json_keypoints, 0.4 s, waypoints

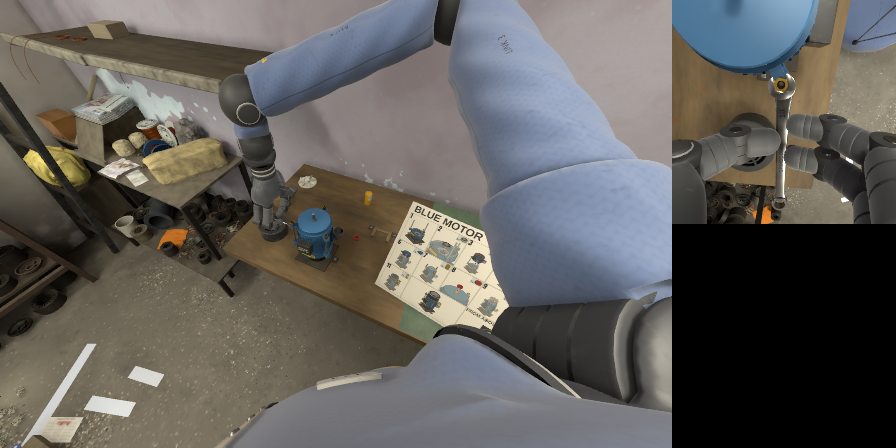R 643 -20 175, 1 0 -100, -73 68 0, 4, tips 0 -15 159, 15 11 161, -15 11 160. Base. Head -20 49. Camera 131 -30 710, 61 -22 -76, -34 -94 0
{"arm": {"points": [642.8, -20.5, 294.7, 652.1, -27.9, 174.7, 634.8, -12.0, 174.6], "thumb": [0.0, -14.9, 159.3], "index": [15.2, 11.2, 161.0], "middle": [-15.2, 11.0, 160.5]}, "base": [0.0, 0.0, 0.000], "head": [-0.345, 0.855]}

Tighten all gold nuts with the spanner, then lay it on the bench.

{"arm": {"points": [648.8, -24.9, 294.3, 655.2, -33.1, 174.3, 642.7, -17.4, 174.3], "thumb": [0.0, -11.2, 157.1], "index": [15.2, 9.3, 160.4], "middle": [-15.2, 7.7, 158.4]}, "base": [0.2, -0.1, 0.000], "head": [-0.343, 0.853]}
